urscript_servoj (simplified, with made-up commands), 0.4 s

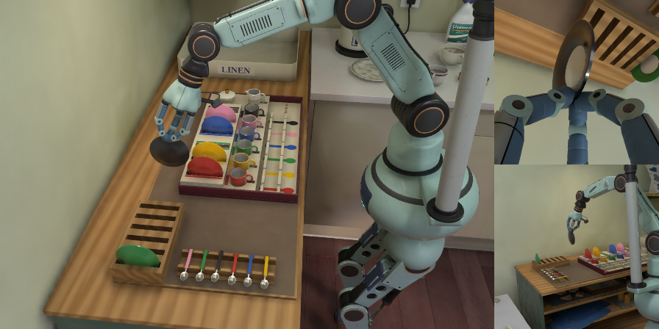R joints -15 25 78 8 47 -77, 622 200 253, 36 23 -90, 0 97 25, 0, tips 0 -11 147, 3 4 144, -4 4 145. Torso joints 304. Base. Camera 315 1126 940, 9 -77 -63, -99 -12 0
servoj([-0.2653, 0.4424, 1.3562, 0.1473, 0.8263, -1.3430])
rq_move(255)
set_thumb([0.000, -0.011, 0.147])
set_index([0.003, 0.004, 0.144])
set_middle([-0.004, 0.004, 0.145])
set_torso([0.304])
set_base([0.000, 0.000, 0.0000])

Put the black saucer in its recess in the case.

servoj([-0.0464, 0.3479, 1.5049, 0.3007, 0.8220, -1.6433])
set_thumb([0.000, 0.000, 0.141])
set_index([-0.004, -0.003, 0.138])
set_middle([0.004, -0.003, 0.138])
